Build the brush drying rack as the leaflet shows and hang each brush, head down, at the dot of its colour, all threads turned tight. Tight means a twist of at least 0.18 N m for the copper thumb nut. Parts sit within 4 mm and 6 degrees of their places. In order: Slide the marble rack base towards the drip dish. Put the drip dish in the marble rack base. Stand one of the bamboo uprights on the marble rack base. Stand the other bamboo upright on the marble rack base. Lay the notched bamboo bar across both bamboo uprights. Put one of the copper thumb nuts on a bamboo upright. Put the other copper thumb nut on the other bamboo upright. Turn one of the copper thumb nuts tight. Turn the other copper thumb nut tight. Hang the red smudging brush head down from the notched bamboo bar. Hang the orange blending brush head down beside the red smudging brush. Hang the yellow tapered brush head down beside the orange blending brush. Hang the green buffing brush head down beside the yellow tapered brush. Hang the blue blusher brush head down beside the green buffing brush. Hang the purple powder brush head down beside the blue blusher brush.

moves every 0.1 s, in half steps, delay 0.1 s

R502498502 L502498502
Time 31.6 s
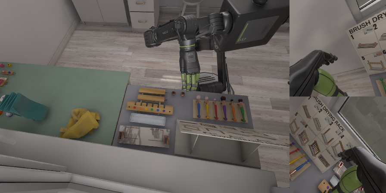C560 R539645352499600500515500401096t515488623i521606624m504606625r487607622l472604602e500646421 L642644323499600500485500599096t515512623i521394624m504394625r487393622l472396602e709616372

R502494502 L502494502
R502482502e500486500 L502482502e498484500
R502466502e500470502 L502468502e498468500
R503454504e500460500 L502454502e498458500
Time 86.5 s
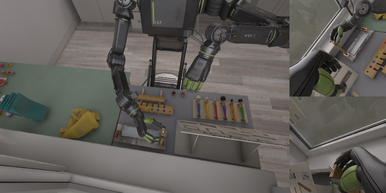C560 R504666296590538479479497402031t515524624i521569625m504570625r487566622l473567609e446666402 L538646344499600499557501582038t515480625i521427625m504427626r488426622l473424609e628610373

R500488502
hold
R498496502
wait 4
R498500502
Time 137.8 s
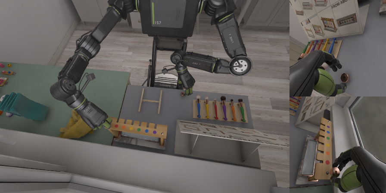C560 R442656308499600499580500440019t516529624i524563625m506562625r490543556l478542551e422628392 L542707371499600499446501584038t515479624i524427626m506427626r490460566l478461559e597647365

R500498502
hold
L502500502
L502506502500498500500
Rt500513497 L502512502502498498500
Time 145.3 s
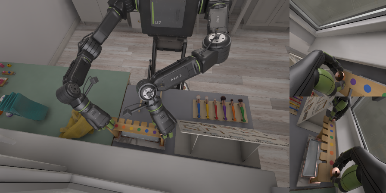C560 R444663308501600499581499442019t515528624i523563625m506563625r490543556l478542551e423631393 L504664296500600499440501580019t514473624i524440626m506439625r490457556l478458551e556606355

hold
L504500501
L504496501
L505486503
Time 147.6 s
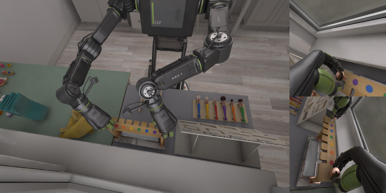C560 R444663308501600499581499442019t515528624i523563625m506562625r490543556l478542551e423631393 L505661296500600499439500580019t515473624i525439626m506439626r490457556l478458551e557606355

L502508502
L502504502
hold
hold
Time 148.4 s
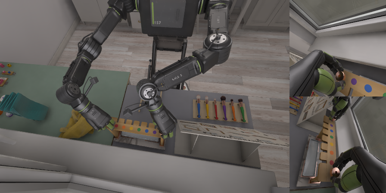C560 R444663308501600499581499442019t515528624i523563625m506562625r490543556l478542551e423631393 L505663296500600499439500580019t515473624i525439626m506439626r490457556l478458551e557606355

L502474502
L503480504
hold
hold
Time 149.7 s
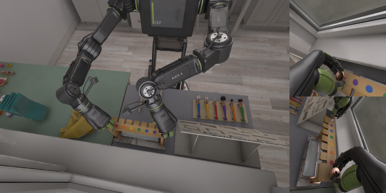C560 R444663308501600499581499442019t515528624i523563625m506562625r490543556l478542551e423631393 L505661296500600499440500580019t515473624i525439626m506439626r490457556l478458551e557606355

L503510504
L503508504
hold
L504504501
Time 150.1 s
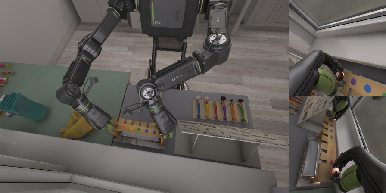C560 R444663308501600499581499442019t515528624i523563625m506562625r490543556l478542551e423631393 L505663296500600499439501580019t515473624i525440626m506439626r490457556l478458551e557607355

hold
hold
L503504504
hold
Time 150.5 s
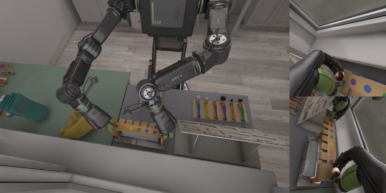C560 R444663308501600499581499442019t515528624i523563625m506562625r490543556l478542551e423631393 L505663296500600499439501580019t515473624i525440626m506439626r490457556l478458551e557607355

hold
L503498504
L503492504
L502482502
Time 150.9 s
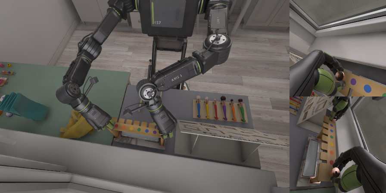C560 R444663308501600499581499442019t515528624i523563625m506562625r490543556l478542551e423631393 L505663296500600499439501580019t515473624i525440626m506439626r490457556l478458551e557607355

L504472501
L505474503
L503480504
hold
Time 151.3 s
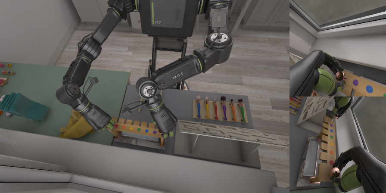C560 R444663308501600499581499442019t515528624i523563625m506562625r490543556l478542551e423631393 L505659296500600499439500580019t515473624i525439626m506439626r490457556l478458551e557605355

hold
hold
L502502502
L502506502
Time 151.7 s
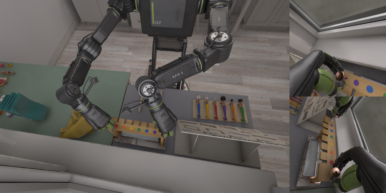C560 R444663308501600499581499442019t515528624i523563625m506562625r490543556l478542551e423631393 L505659296500600499439500580019t515473624i525439626m506439626r490457556l478458551e557605355

L500510500
L500512500
L502514502
L504514501e492502501
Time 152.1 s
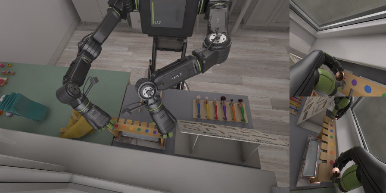C560 R444663308501600499581499442019t515528624i523563625m506562625r490543556l478542551e423631393 L504661295500600499440500580019t515473624i525439626m506439626r490457556l478458551e556606355

L504510501e492502501
L502504502
L502504502
L502504502
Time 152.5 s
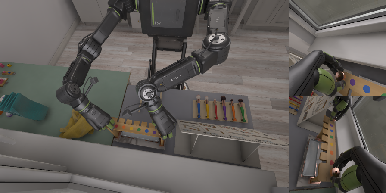C560 R444663308501600499581499442019t515528624i523563625m506562625r490543556l478542551e423632393 L504664295500600499439500580019t515473624i525440626m506439626r490457556l478458551e556607355

hold
hold
L505498503
L505490503
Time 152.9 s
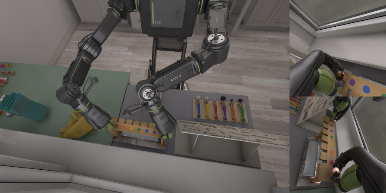C560 R444663308501600499581499442019t515528624i523563625m506562625r490543556l478542551e423631393 L504664295500600499440501580019t515473624i525440626m506439625r490457556l478458551e556607355

L504480501
L502472502
L503474504
L503482504
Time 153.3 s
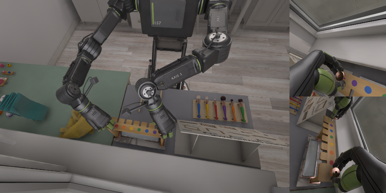C560 R444663308501600499581499442019t515528624i523563625m506562625r490543556l478542551e423631393 L504659295500600499439500580019t515473624i525439626m506439626r490457556l478458551e556605355

hold
hold
L502496502
hold
hold
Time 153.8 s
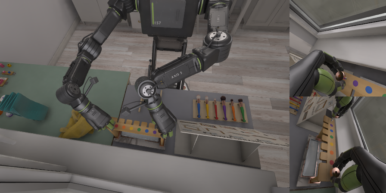C560 R444663308501600499581499442019t515528624i523563625m506562625r490543556l478542551e423632393 L504658295500600499440500580019t515473624i525439626m506439626r490457556l478458551e556604355

hold
L507502503
L509506503
L510508502
L509508503
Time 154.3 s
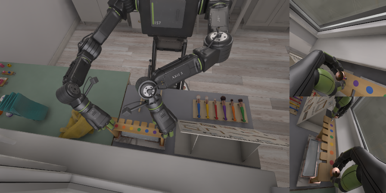C560 R444663308501600499581499442019t515528624i523563625m506562625r490543556l478542551e423632393 L505659295500600499439500580019t515473624i525439626m506439626r490457556l478458551e557605355

hold
L504500501
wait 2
Lm501504498
L503500504
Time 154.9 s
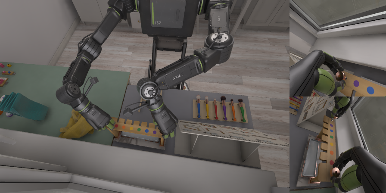C560 R444663308501600499581499442019t515528624i523563625m506562625r490543556l478542551e423632393 L506660295500600499440500580019t515473624i525439626m506439626r490457556l478458551e558605355

L503504504
L502506502
L504506501
L502508502
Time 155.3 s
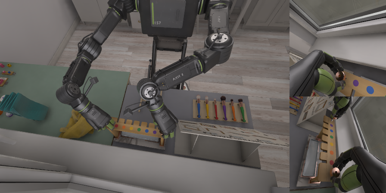C560 R444663308501600499581499442019t515528624i523563625m506562625r490543556l478542551e423632393 L506662295500600499439500580019t515473624i525440626m507439625r490457556l478458551e558606355

L502508502
L503506504
L503504504
hold
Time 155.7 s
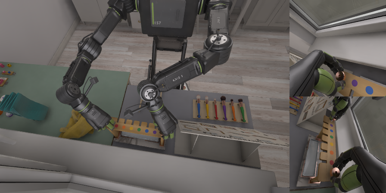C560 R444663308501600499581499442019t515528624i523563625m506562625r490543556l478542551e423632393 L506664295500600499439500580019t515473624i525440626m507439625r490457556l478458551e558608355

hold
L502498502
hold
R503498504500502500500 L503498504500504500500
R504502501500516500500 L503502504500516500500
R504506501500532500500 L505504503500532500500
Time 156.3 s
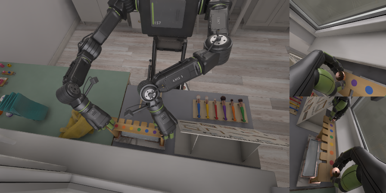C560 R444663308501600499581499441019t515528624i523563625m506562625r490543556l478542551e423632393 L505664295500600499440500580019t515473624i525440626m507439625r490457556l478458551e558608355

R504502501500552500500 L504504501500554500500e555492492
R504498501500570500500 L504500501502570502500
R504498501500582500500 L502500502502582500500
R504498501500588500500 L502502502500588500500
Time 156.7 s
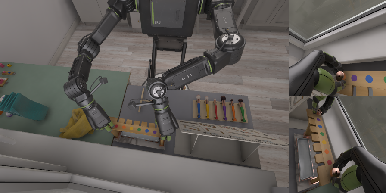C560 R444664308500600500554500416019t514528624i523562625m506562625r490543556l478542551e418636399 L506665295500600500474500596019t516473624i525439626m507439625r490457556l478458551e569606353

R504498501500590498500 L500502502500590502500e565506500
R504498501502588498500 L500502502502590502500
R504498499502584500500e527498476 L500502502500586502500
R504498499500578500500e518494483 L500502502500578502500e523514503
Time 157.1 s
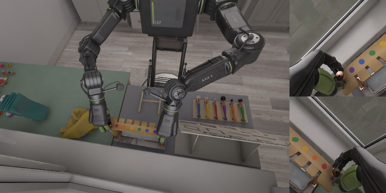C560 R444664308501600500483500402019t513528624i523562625m506562625r490543556l478542551e419638399 L505665295500600500547500589019t516473624i525440626m507439625r490457556l478458551e586608353

R502498500500576500500t504513496e541498465 L500502502500574500500
R502498502502574500500 L499500504500574500500
R502498502502574500500 L498502502502574500500
R500498502502576500500 L499500504500576500500
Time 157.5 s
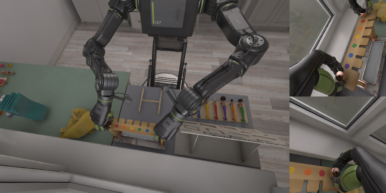C560 R444664307501600499433500426019t514528624i523562625m506562625r490543556l478542551e428638392 L505665295500600499586500551019t516473624i525440626m507439625r490457556l478458551e585613353

R500498502502578500500 L499500504500578500500
R501496504502572500500 L499500504500572500500
R501498504502562500500 L499500506500562500500
R501496504502540500500 L499500508500540500500
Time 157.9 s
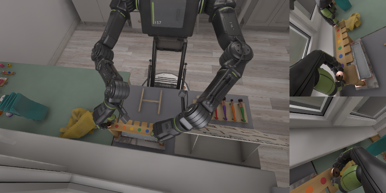C560 R444664307501600499406500466019t514528624i523562625m506562625r490543556l478542551e439636386 L505665295500600499600500505019t516473624i525440626m507439625r490457556l478458551e575617353

L499498506500518500500
L501498506m500502499
R503498504500500500500
hold
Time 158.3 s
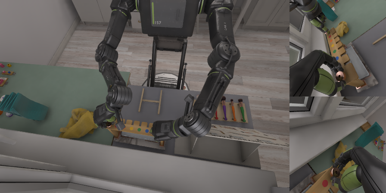C560 R444664308501600499401501484019t514528624i523562625m506562625r490543556l478542551e443634383 L504665295499600500599501486019t516474624i525440626m507439625r490457556l478458551e566616353

Rt503512498i499492498
R502496502t501505499i499497499m500498499
R502494502t500499500i500501500m500501500
R501494504500490500500t500497500i500502500m500503500
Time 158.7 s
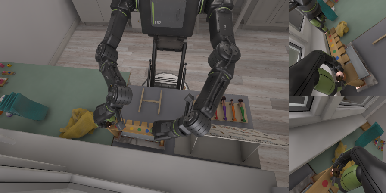C560 R444664308501600500401501484021t514527624i523564625m506563625r490543556l478542551e444634383 L505665295499600500599500486019t516474624i525440626m507439625r490457556l478458551e566616353

R501494504500474500500t500495500i500504500m500504500e475502510
R501496504500456500500t500495500i500506500m500506500r500499502l500499501 Lt501485496
R501498504500444500500t500497500r500498506l501498505
R499500504500432500500r500499504l500499504
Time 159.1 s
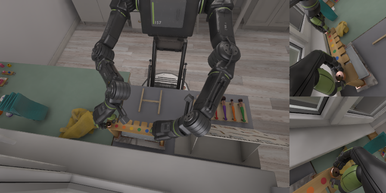C560 R444663308500600500411500455032t514523624i523570625m506570625r490542558l478541552e435636387 L504665295499600500599501486019t515473624i525440626m507439625r490457556l478458551e566616353

R498498502500420500500r500497504l500499503
R501498504500414500500t501500500r500498504l500500502e438506542
R501498504500414498500
R501498504500416498500l500500502
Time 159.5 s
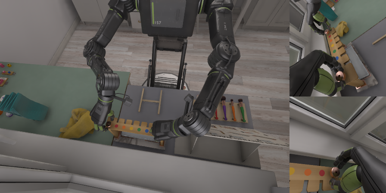C560 R444664308500600500454500411033t515522624i524571625m506570625r490539564l478540556e422638396 L504665295499600500599500486019t515473624i525440626m507439625r490457556l478458551e566617353

R500498502498416498500r500500502
R500498502498414498500r500501501l500500502
R500498502500414500500r500501501
R498496500500414500500
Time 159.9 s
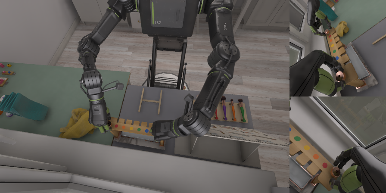C560 R444664308500600500517500401033t515522624i524571625m506570625r490540565l478540558e416637401 L504665295500600500599500486019t515473624i525440626m507439625r490457556l478458551e566617353

R498498500498416498500
R500498502498414500500l501499501
R503500504500414500500
R505496503498438500500 Lt503485497
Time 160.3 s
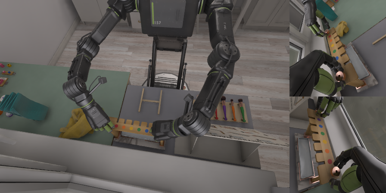C560 R443664308500600500567500426033t515522624i524571625m506570625r490540566l479539559e418635398 L504665295500600500599500486019t515473624i525440626m507439625r490457556l478458551e566617353

R505496503498474500500
hold
hold
R502498502500500500500
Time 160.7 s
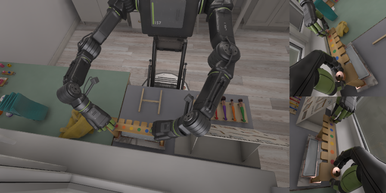C560 R444663308501600500580499440033t515522624i524571625m506570625r490540566l479539560e422632394 L504665295500600500599500486019t515473625i525440626m507439625r490457556l478458551e566616353

hold
R502498500t500508500i500495500m500492500 Lt502490498i498507498
R500496498500500502500t500510500m500490500 L503498504t501498500i500502500m500501500
R502496498t500506500i500495500m500495500 L503496504500494500500t500502500i500498500m500498500
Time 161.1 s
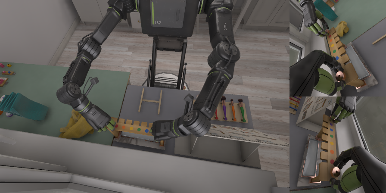C560 R444663308501600500580499440023t515528624i524567625m506565625r490540566l479539560e422631393 L504665295500600500599500486020t515474625i525439626m507439625r490457556l478458551e566616353

R502498500t500498500i500495500 L505496503500480500500t500503500i500497500m500496500
R502498502500504500500i500495500 L505498503500466500500t500506499i500491499m500492499r500500501l500500501
R503496504500518500500t500506499i500499500m500496499 L505498505500450500500i499489499m500492500r500501502l500502504
R503498504500536500500t501513497i499499499m500494498r500500497l500500498 L503498506500438500500t500501500i499493500r500502506l500501503
